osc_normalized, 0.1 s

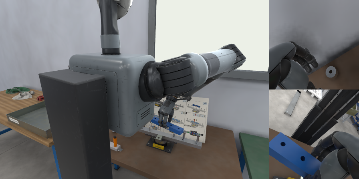R 392 -74 188, -1 2 -100, -99 15 1, 34, tips 17 21 124, 26 71 125, 6 71 125, -14 42 57. L 702 397 63, 0 2 -100, -97 -25 -1, 47, tips 17 -15 123, 26 -79 125, 6 -78 125, -13 -40 67. Base. Camera -317 -371 648, 76 57 -31, 59 -81 -1

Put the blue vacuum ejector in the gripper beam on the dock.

[0.063, 0.073, -0.022, 0.005, -0.002, 0.110, 0.60, 0.000, 0.000, 0.000, 0.000, 0.000, 0.000, 0.000, 0.000, 0.000, 0.000, 0.000, 0.000, 0.000, 0.000, 0.000, 0.000, 0.000, 0.000, 0.01, 0.000, 0.000, 0.000, 0.000, 0.000, 0.000, 0.000, 0.000, 0.000, 0.000, 0.000, 0.000, 0.000, 0.000, 0.000]
